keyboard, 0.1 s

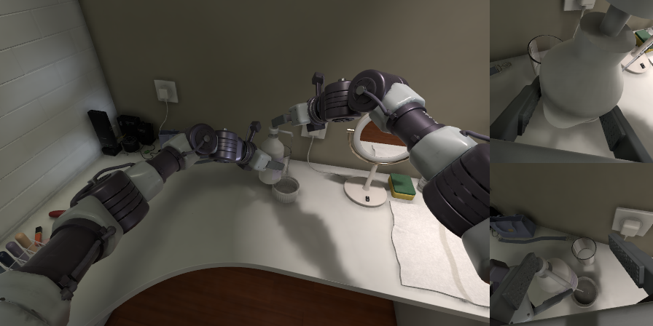R 139 378 661, -26 61 75, 94 1 33, 103. L 86 517 646, 62 60 51, 64 -1 -77, 70. Camera 648, 0 63 77, 100 0 0

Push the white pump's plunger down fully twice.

R> f1 L> x9
